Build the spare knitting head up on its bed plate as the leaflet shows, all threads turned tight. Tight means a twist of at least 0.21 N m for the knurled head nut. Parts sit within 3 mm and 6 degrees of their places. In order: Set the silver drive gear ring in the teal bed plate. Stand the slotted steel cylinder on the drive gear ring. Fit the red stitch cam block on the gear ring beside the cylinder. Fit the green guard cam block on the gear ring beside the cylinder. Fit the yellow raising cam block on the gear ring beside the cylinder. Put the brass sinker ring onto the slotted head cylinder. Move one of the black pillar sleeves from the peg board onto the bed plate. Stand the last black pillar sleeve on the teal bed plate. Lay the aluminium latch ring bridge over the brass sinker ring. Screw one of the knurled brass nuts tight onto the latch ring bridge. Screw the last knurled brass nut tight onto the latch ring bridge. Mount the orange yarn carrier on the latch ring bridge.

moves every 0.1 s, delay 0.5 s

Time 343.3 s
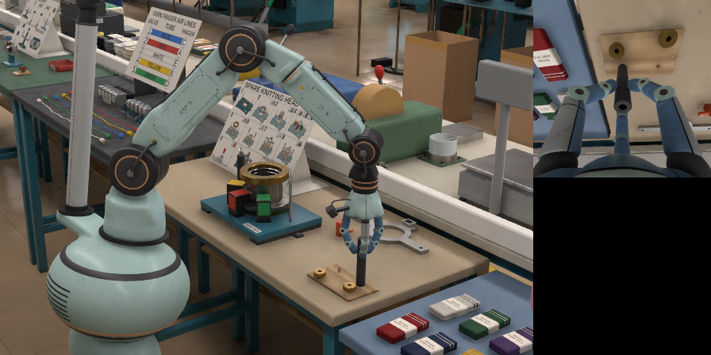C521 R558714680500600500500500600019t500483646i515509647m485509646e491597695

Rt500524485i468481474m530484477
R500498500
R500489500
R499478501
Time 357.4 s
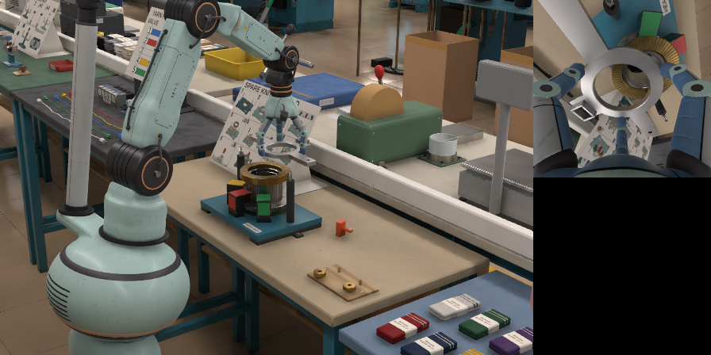C521 R507686785501600500410500543112t500436647i556531647m444531647e457583726

hold
hold
R500503501500500499500
R500508502
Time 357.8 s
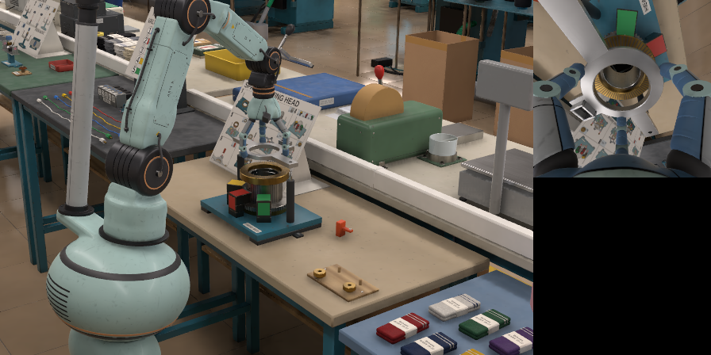C521 R501687785500600500410500543112t500436648i556531647m444531647e455582724

R500508502500500499500
R500505501
R500504500i455474491
R500504499
R500502499
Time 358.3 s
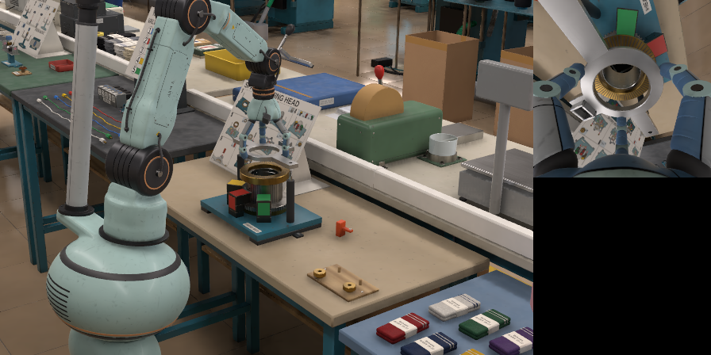C521 R501690785500600500410500543112t500436648i556531647m444531647e455582725

hold
hold
R500504500
R500510500
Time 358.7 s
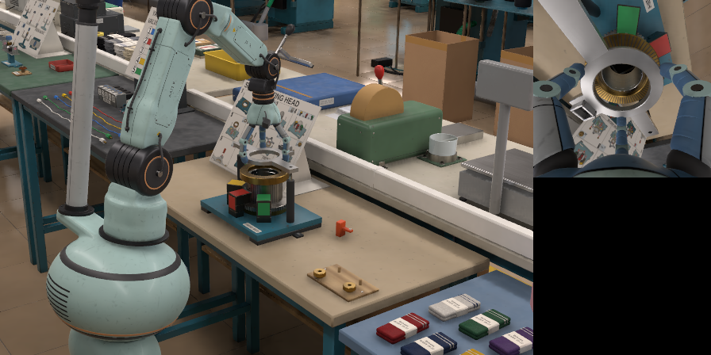C521 R501692785501600500410501543112t500436647i556531647m445531647e456583726

R500512500
R500510500
R500505500
hold
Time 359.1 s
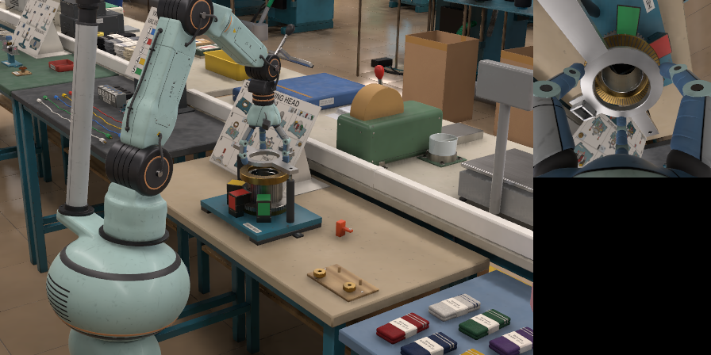C521 R501693785501600500410501543112t500436647i556531647m445531647e456583727

hold
R500500500t500517501i476487500m524487500
Rt500501500i500500501m500500501
Rt500498500i502501500m498501500
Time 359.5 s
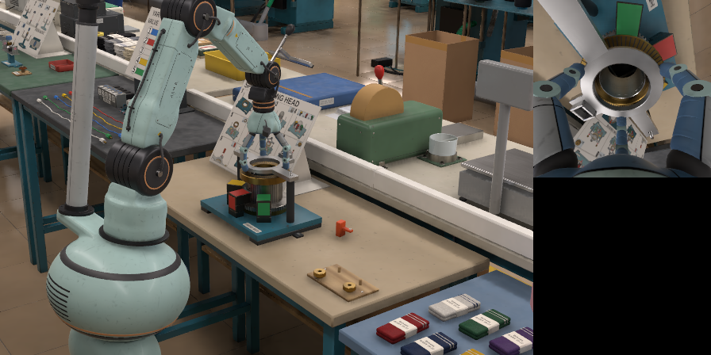C521 R501697786501600500410501543112t500436647i556531647m445531647e458584728

Rt500496500i503502500m497502500
Rt500491500i507504500m493504500
Rt500492499i507505500m493505500
Rt500496499i503503500m497503500
Ri499501500
Rt500501500
hold
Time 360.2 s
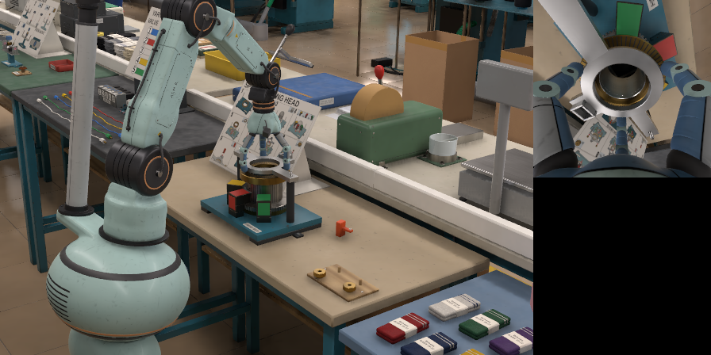C521 R501697786501600500410501543120t500432647i559533647m441533647e458584728

hold
hold
R500489500
R499478498t500505500i495497500m504498500
R498475486500501500500t500511500i490494500m509495500
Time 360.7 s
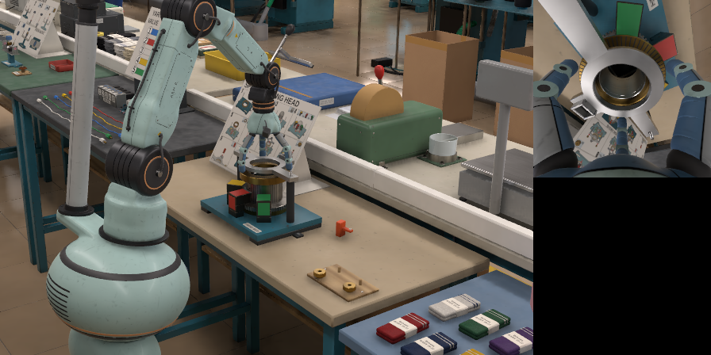C521 R501697786501600500410501543130t500427647i563537647m437537647e458584728

R498478471t500511500i490494500m509495500
R499485456500502500500t500508500i490494500m509495500
R500493446500503500500t500505500i490494500m509495500
R502500441499503500500t500504500i490494500m509495500
R505506441499503501500t500506500i490494500m509495500
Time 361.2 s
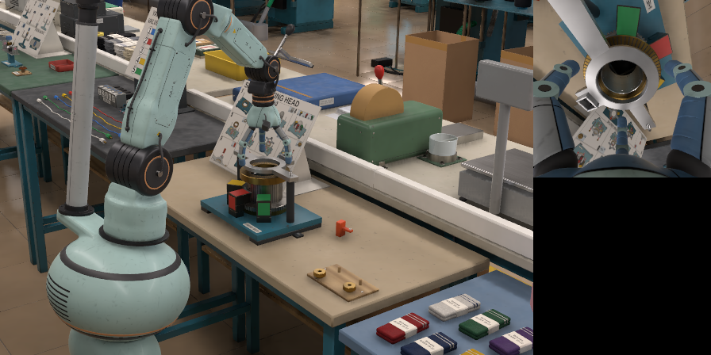C521 R500689781501600500410501543115t500434647i556533647m443533647e455581724

R509511443499503501500t500507500i490494500m509494500
R512514444499503500500t500508500i490494500m510494500
R515518445499503500500t500508500i489494500m510494500
R518520445499503500500t500509500i490495500m511494500
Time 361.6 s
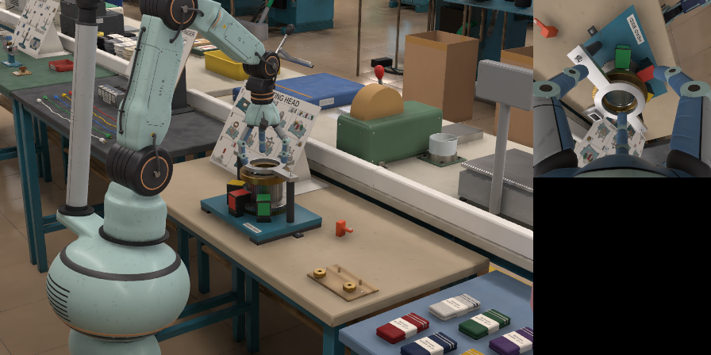C521 R500686761501600501411501546096t500441647i546527647m452528647e446576711

R521523448499502499500t500511500i495497500m506497500
R524524450499502499500t500512500i497498500m505497500
R527526451499503500500m502499500
R528526454498503500500t500507498i489493496m513492496
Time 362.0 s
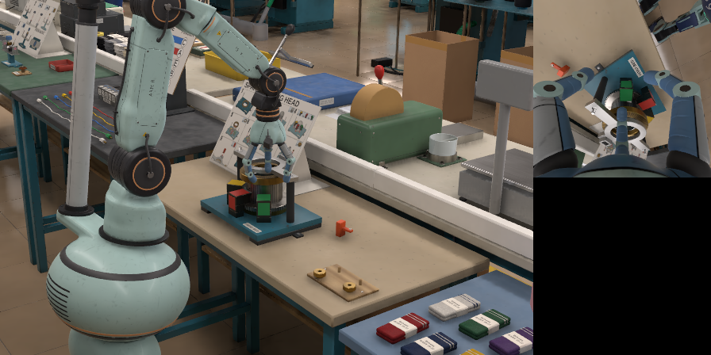C521 R506693734500600501414499551069t500452647i533519647m464520647e443575707

R530527456498503499500t500504500i499500500m502499500
R532529457t500508498i492495497m509495497
R533531460499502499500t500501500i505503501m496502501
R530532466499502499500t500499501m496502501
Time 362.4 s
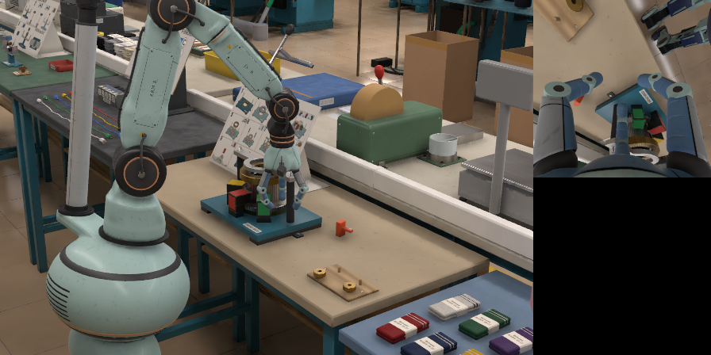C521 R515702715500600502416499554053t500463647i529516647m470517647e454578707

R521528477499502499500
R512522487
R505512495
hold
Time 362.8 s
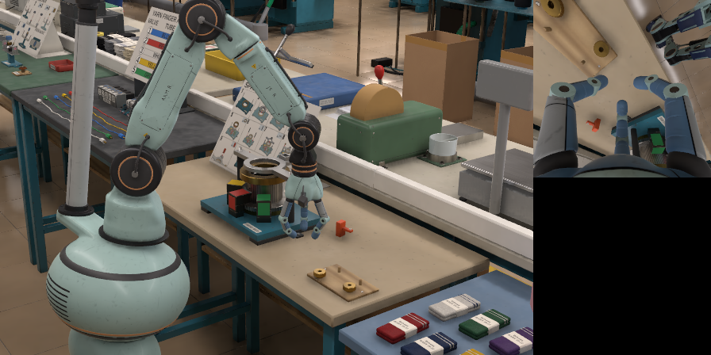C521 R528714696500600501418499557038t500470645i522513645m477513645e473585703

hold
R500500500500500500500
hold
hold
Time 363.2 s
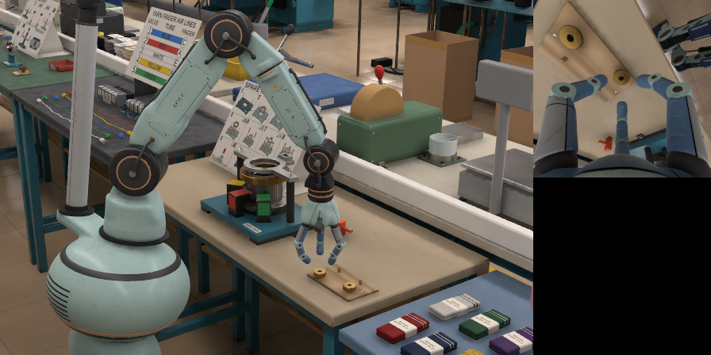C521 R535724690500600500419500558048t500467647i528516646m472516647e483591700

R500509500
R500519500t500504500i497499501m503499500
R500521500t500507498i494497499m507496498
R500518500t500503500i498499500m502499500
R500511500500500500500
hold
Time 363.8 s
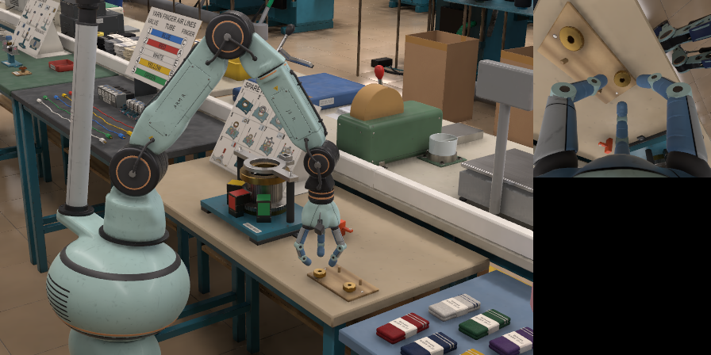C521 R535724690500600500419500558048t500467647i528516646m472516647e484592700

hold
Rt500506500i497498501m504498500
hold
Rt500506500i496498500m504497500
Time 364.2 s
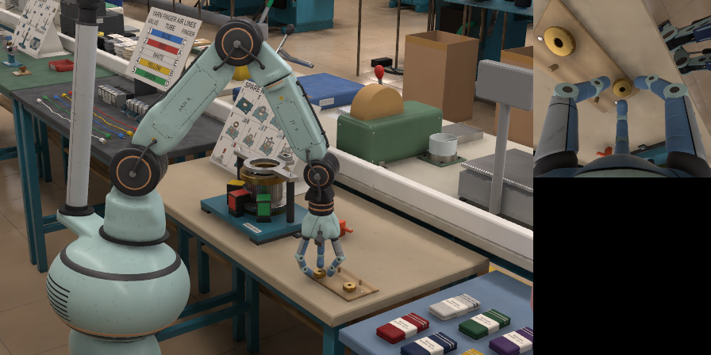C521 R535733690500600500419500558041t500472647i525514646m476514646e490596700

Rt500504500i495497500m504497500
Rt500501499i498499499m501499499
Rt500507498i492495497m508496497
Rt500512495i486492493m514492493
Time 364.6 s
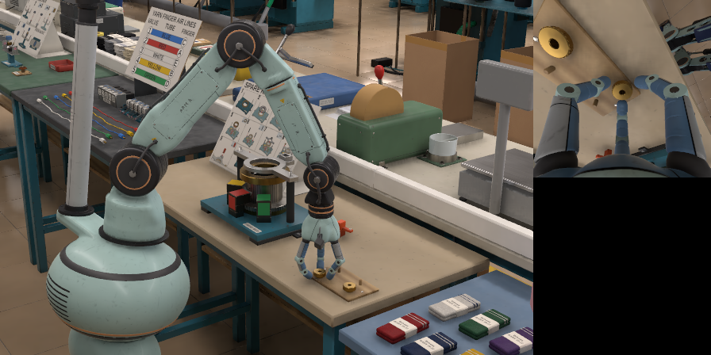C521 R535733690500600500419500558036t500476647i523514647m478513647e490596700

Rt500514494i484491492m516491492
hold
Rt500511495i486492493m514492493
Rt500510496m513492494
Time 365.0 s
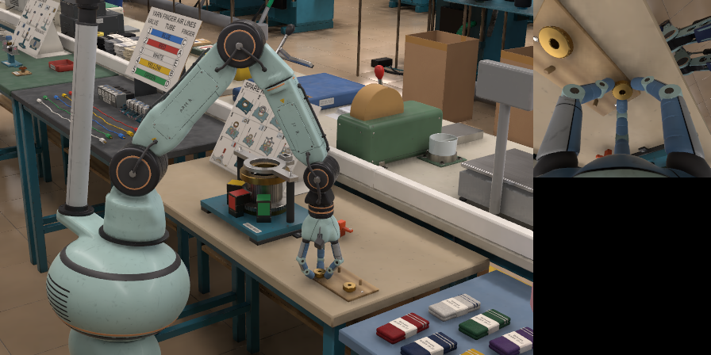C521 R535733690500600500419500558025t500480646i519511646m482511646e490596700

R499498500t500509496i487493494m512493494
R498490502500499500500
R494479505500497500500
R483471516500493500500
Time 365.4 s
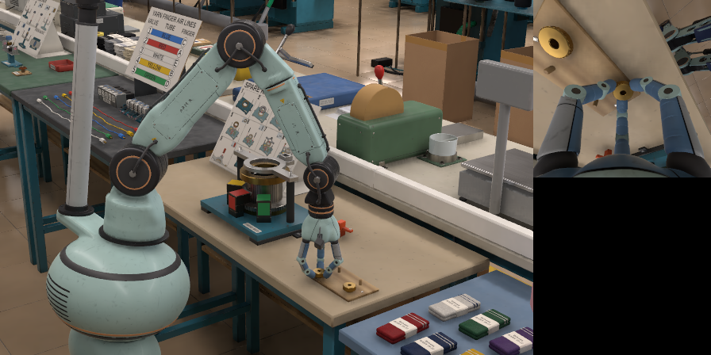C521 R535733690500600500419500558024t500482646i518510646m482510645e490596700

R473468526500489500500i488493494
R467469533500485501500t500509496
R465472537500483501500i488494495m511494495
R465474540500483501500
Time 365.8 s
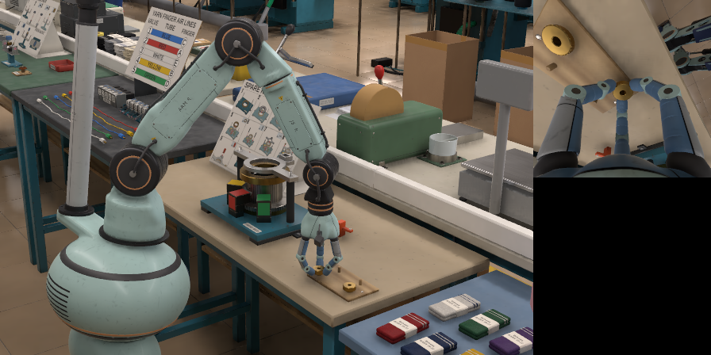C521 R533728691500600500417500556024t500482646i518510646m482510646e486593700

R466475542500483501500
R468476543501482501500
R469477545501481501500
R471478546501481501500t500508497i489494495
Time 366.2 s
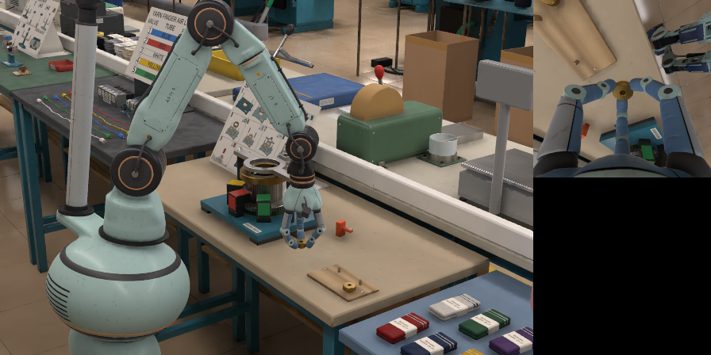C521 R520715704500600500408500538024t500482646i518510646m482510646e468583706

R472478548501481501500
R474479550501481501500
R477480551501481501500t500507497m510495496
R479481552501481501500i490495496m509495496
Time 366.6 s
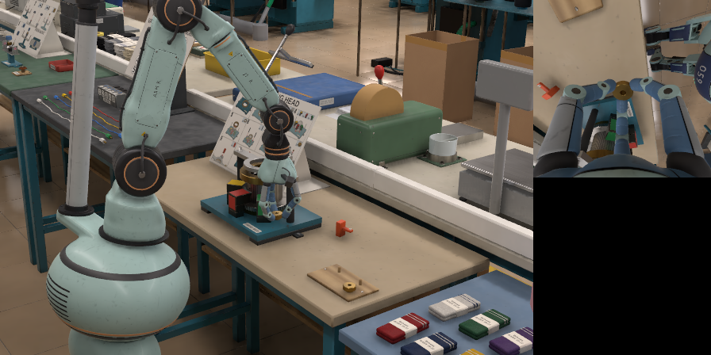C521 R506704723500600500401500512024t500482646i518511646m482510646e450577708

R481482553501481501500i491495496
R483484555501481501500t500506497i491496496
R486485557501481501500m509496496
R488487558501480501500
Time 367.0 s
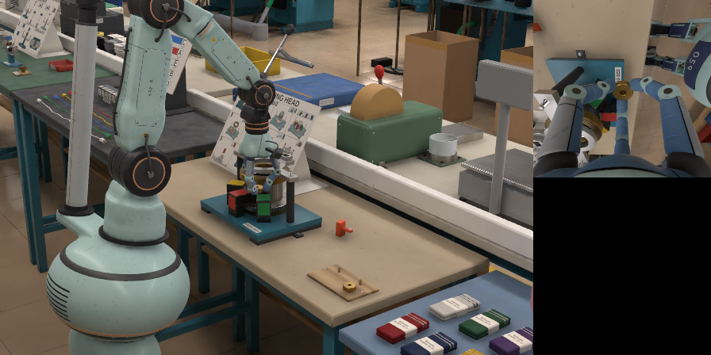C521 R494695744500600499401500483024t500481646i518511646m482510646e441575706

R490489558501481501500t500507497i490495496m509495496
R493490559501481501500i489494495m511494495
R495492559501481501500t500508497
R497494558501481500500
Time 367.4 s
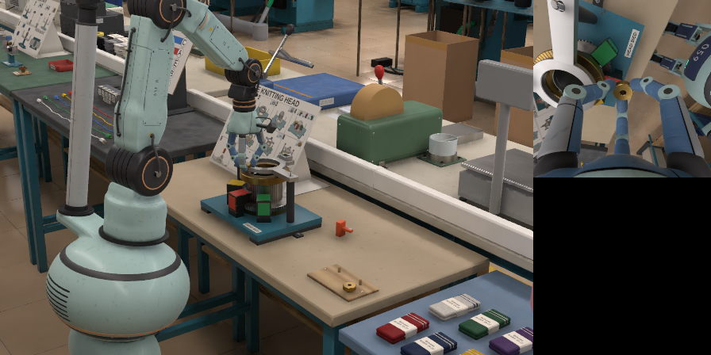C521 R487688767501600499410500456024t500481646i518511646m482510646e444576710

R499496554501483500500
R500500540501487500500
R501503526501492500500t500507497i490495496m510495496
R501502512501496500500
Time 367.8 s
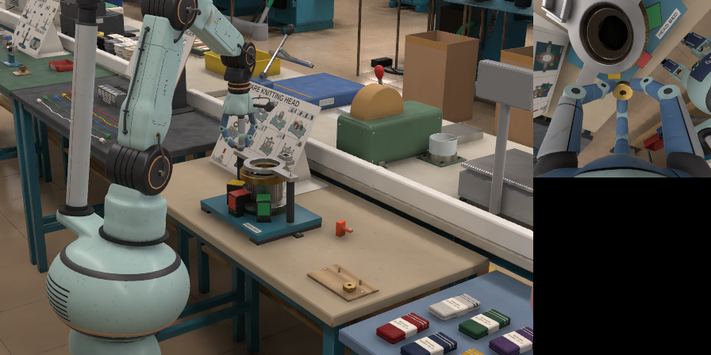C521 R483683792500600499427499432024t500481646i518511646m482510646e449580723

R500501504
Rt500506498i491496496m509495496
Rm508496496
hold
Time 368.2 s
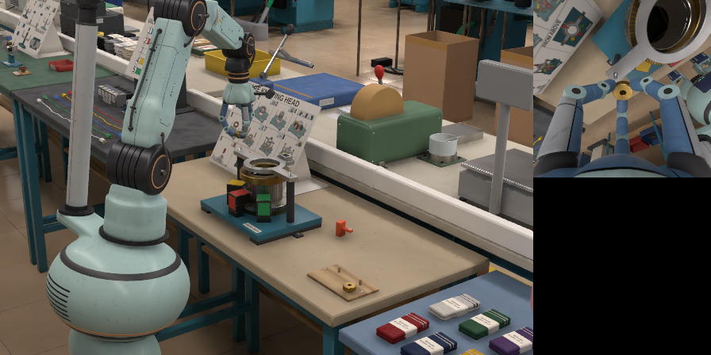C521 R483683810500600499441500419024t500482646i518511646m482510646e453586736

Rt500505498i492496497m508496497
Ri493497497m507497497
Rt500504498
R500501500i494497497m506497497
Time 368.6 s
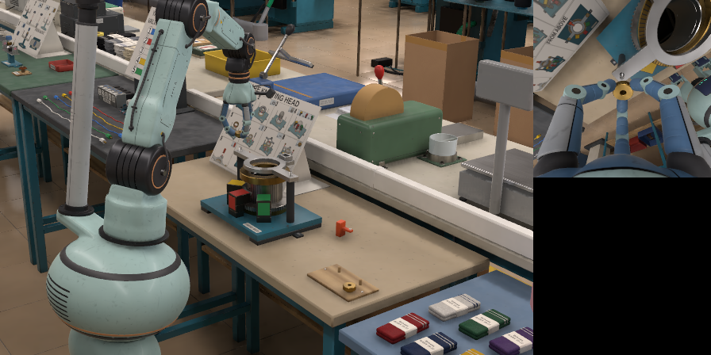C521 R483683811500600500443500418024t500481646i518511646m482511646e453586737

R500509500
R499516501500500501500i493496497m507496497
R499517502t500506497i490495496m510495496
R500514501t500507497i489494495m511494495
R500510500t500508497
R500507499i489494495
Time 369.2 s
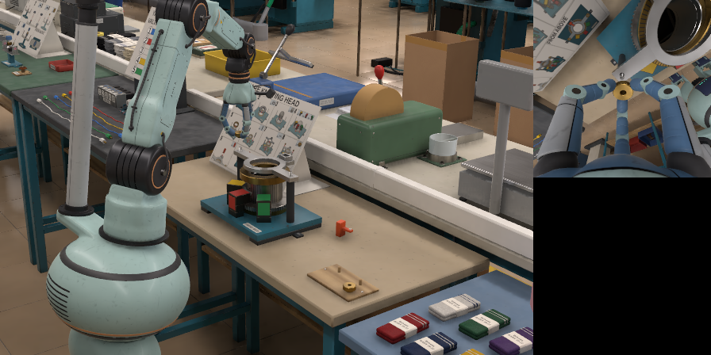C521 R483684811500600500443500418025t500481646i518511646m482511646e453587737

R500504500
Ri489495495m511495495
Rt500507497
R499500500i490496496m510495496
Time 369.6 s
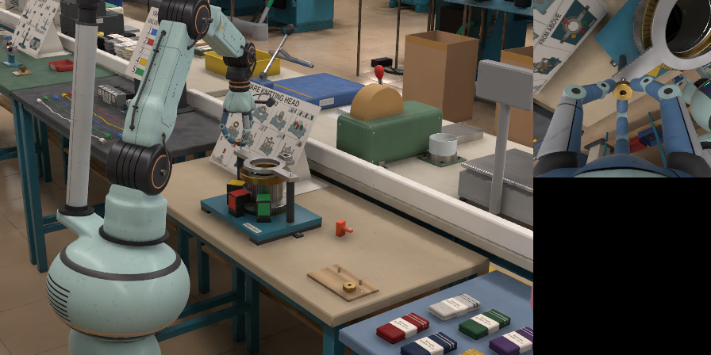C521 R483691812499600500443500418024t500482646i518511646m482511646e455588740

hold
Rm509495496
R500501500t500506497
R500504500i491497496m508496496
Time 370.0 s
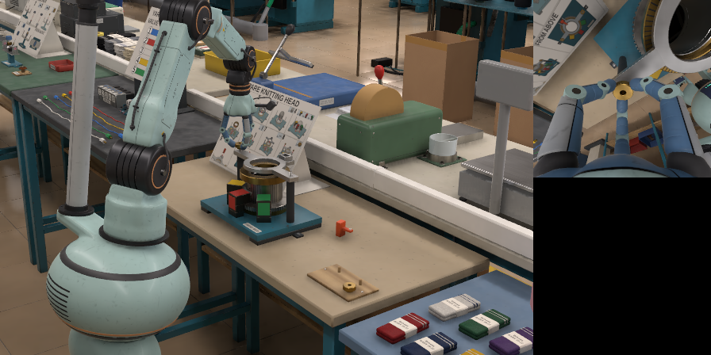C521 R483692812499600500443500418024t500482646i518511646m482511646e455588740

R499504500
R499502500i490496496m509496496
Rt500508496i487494494m511494495
Rt500510496i485493493m513493494
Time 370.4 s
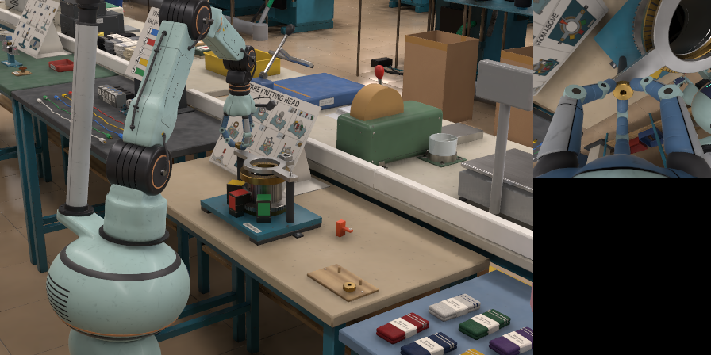C521 R483692812499600500443500418024t500482646i518511646m482511646e455588740

hold
R499501500500514500500t500511495i484493492m514493493
R499501499500537500500
R499501498500553500500i485494493
R499501498500559501500t500510496m513493494
R499501499500560501500
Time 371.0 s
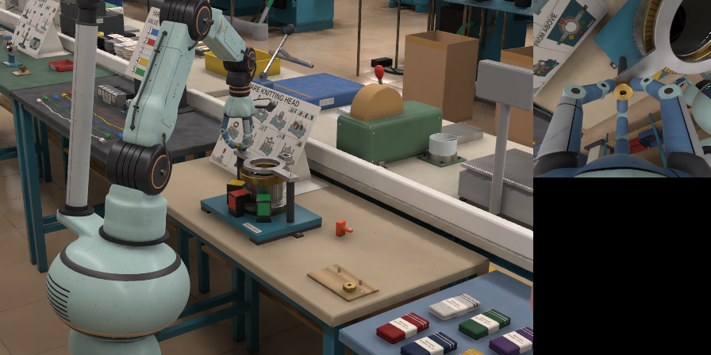C521 R483693812499600500443500418024t500482646i518511646m483510645e455589740

R499501499499560501500
R499501499499559501500
R499501500500560500500
R499501500500560500500i486496494m513493494
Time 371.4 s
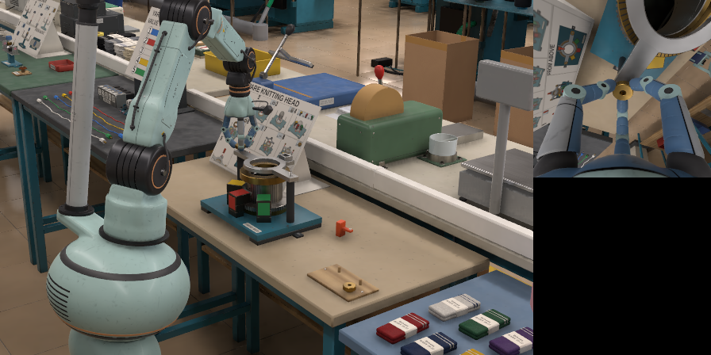C521 R483693811500600501407500463024t500481646i518510645m483510645e455588740

R499501500500560501500
R499501500500560501500
R499501501500560501500i487495495m513494494
R499501501500560501500t500509496
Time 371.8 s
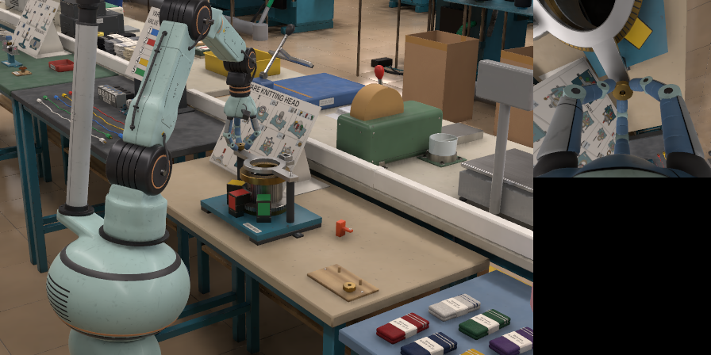C521 R483693811499600501413499550024t500481646i518510645m483510645e455588740

R500501501500560501500m512494494
R500501501500559501500i488496495
R500501501500560500500m511495495
R500501501500560500500t500508496i489496495
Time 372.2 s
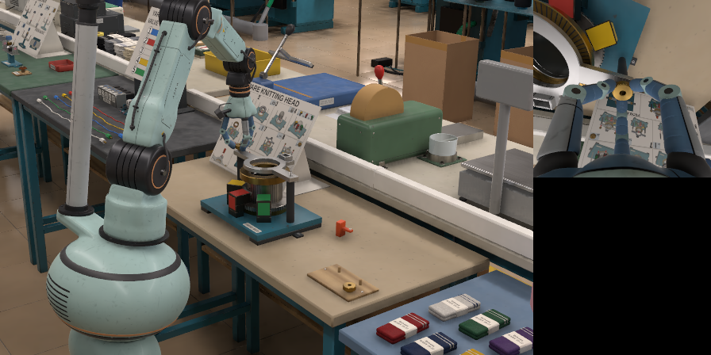C521 R483693811500600501484499599024t500482646i518511645m482510646e455588740

R500501501500559501500
R501501501500560501500i488496495
R501501500500560500500t500509496i487495494m513493494
R501500500500560500500t500510496i486494494m514493494
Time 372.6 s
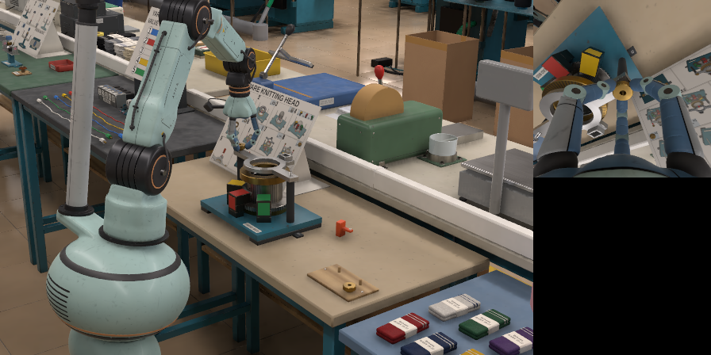C521 R483693811499600501568500574024t500481646i518511646m482510645e455588740

R501500500500560500500t500511495i485494493m514493493
R501501500500558501500
R500501500500559501500i485495494
R500500499500559500500
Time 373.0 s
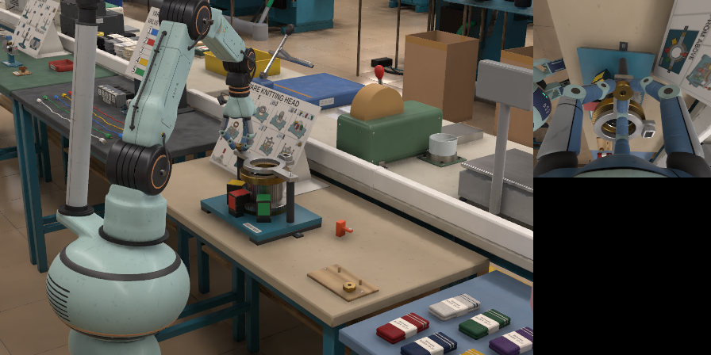C521 R483693811499600501598501482024t500481646i518511646m482510645e455588740

R500500499499559500500
R500500499499546500500
R500500499500523500500t500510496m513494494
hold
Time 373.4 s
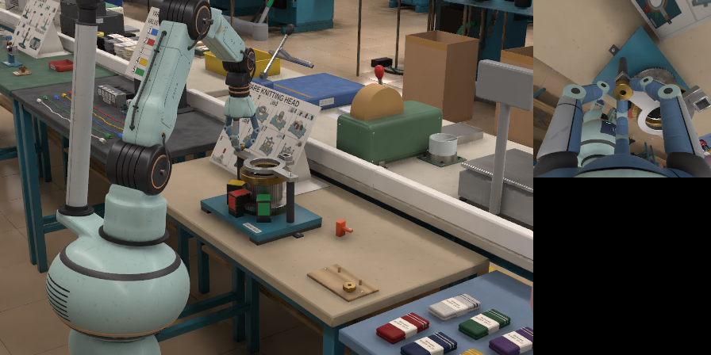C521 R483693811499600501557501418024t500481646i518510646m483510645e455588740

Ri486496494m512494494
hold
Rt500505498i493498497m506497497
Rt500499500i500499500m501500500
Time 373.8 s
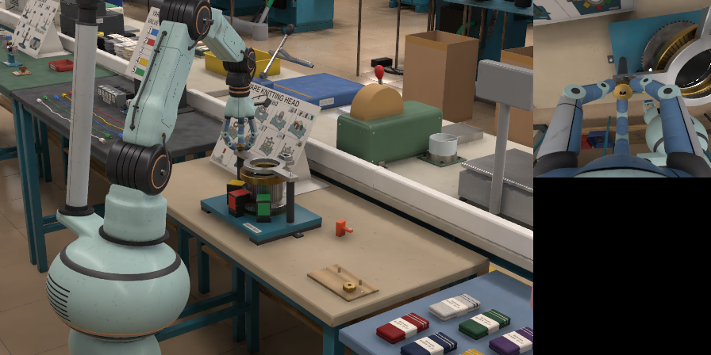C521 R483693811500600500486500401024t500481646i518510646m483510645e455588740

Rt500498500i502501500m498501500
Rt500496500i503502500m497502500
Rt500493500i505504500m494504500
Rt500492500
Rt500495500m497502501
Rt500499500
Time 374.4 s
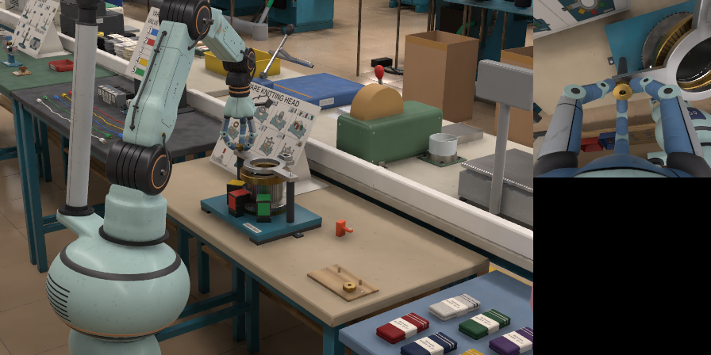C521 R483693811500600501484501401026t500479646i519510646m482510646e455588740

R500500500500486500500
R500499500500463500500
R500499500500447500500
R500500500500442500500m499500500
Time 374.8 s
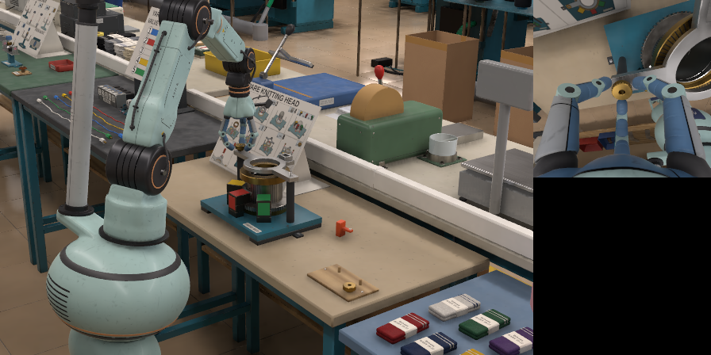C521 R483693811500600500485500401039t500472646i524513646m476513646e455588740

R500500500500440500500
R500500500500440500500
R500500500500441500500
R500500500500441500500
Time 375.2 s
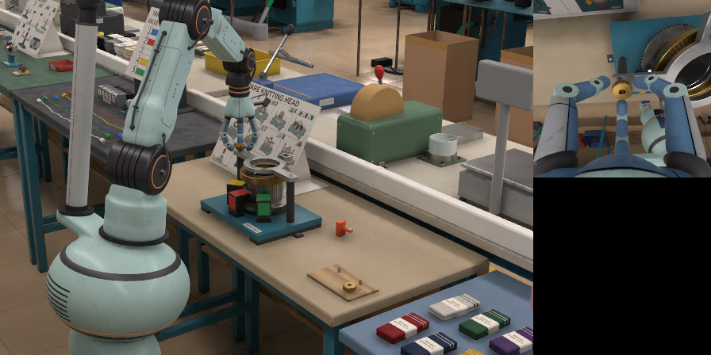C521 R483693811499600500521501402040t500472646i524514646m476514647e455588740

R500500500501442500500
R500500500501441500500
R501500500500441499500
R501500500500441499500
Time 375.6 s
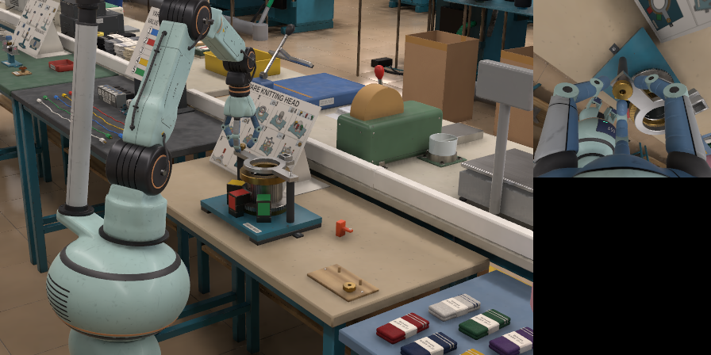C521 R483693811499600500590501456041t500472646i524514646m475514647e455588740

R500500500500441500500
R500500500500441500500
R500500500500441500500
R500500500500441500500
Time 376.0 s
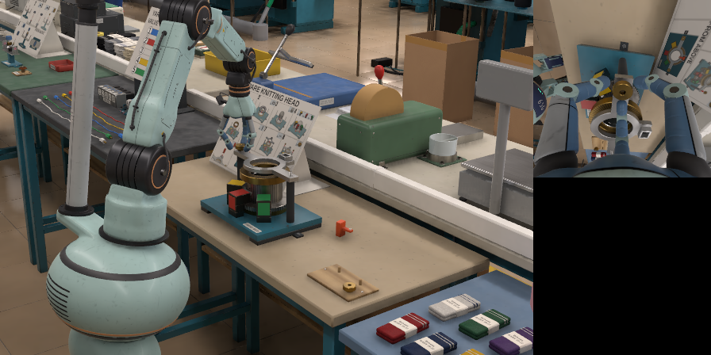C521 R483693811499600501590500543041t500472646i524514646m475514647e455588740

R500500500500440499500
R500500500500440499500
R500500500500441500500
R500500500500441500500
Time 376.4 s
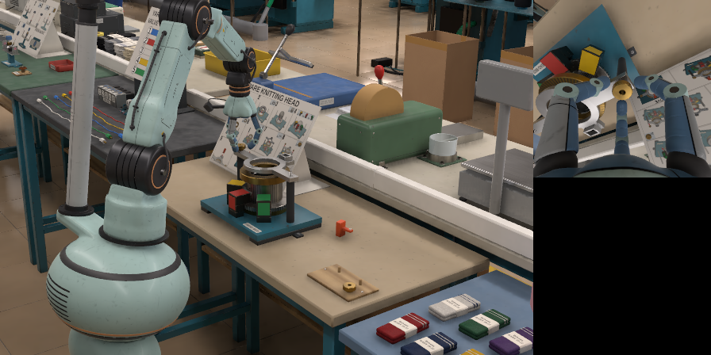C521 R483693811499600500513500599041t500472646i524514646m475514647e455588740

R500500500500441500500
R499500500500442500500
R500500500500441499500
R500500500501440499500
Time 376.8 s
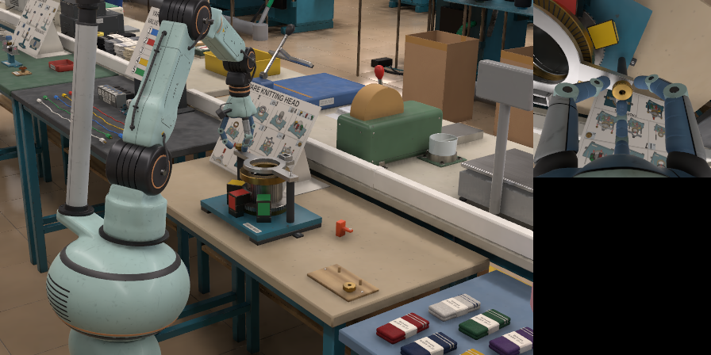C521 R483693811500600500439499579041t500472646i524514646m475514647e455588740

R500501500501440500500t500502499i497499499m504498499
R500502500500441500500t500510497i488493496m513493495
R500502500500455499500t500504500i497498500m504498500
R500501500500478500500t500502501i499499501m502499501
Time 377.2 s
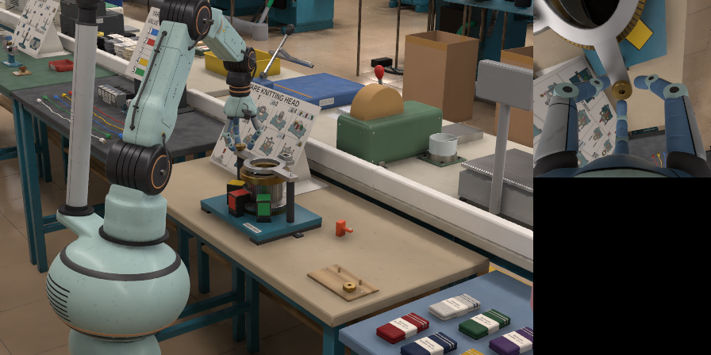C521 R483693811499600500400499502041t500472646i524514646m475514647e455588740

Rt500497501m499502501
Rt500510496i487492494m513493494
Rt500521490i474485484m525486484
Rt500525487i470483479m530482479
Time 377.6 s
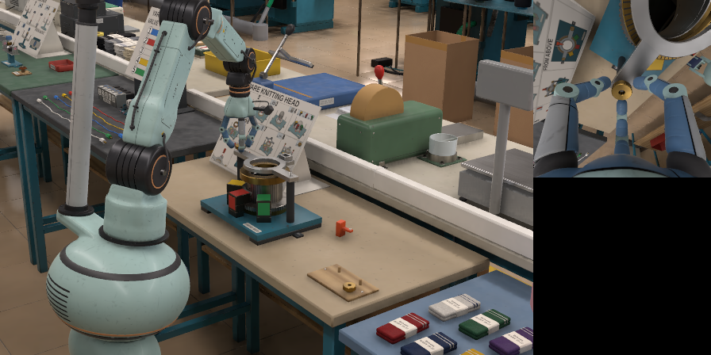C521 R483693811499600500434500424028t500477645i519511644m481510644e455589740

Rm529483479
Rt500522488i473485481m528483480
R500500500500513500500t500521489i474485482m527484481
R500500500500537500500m526484482
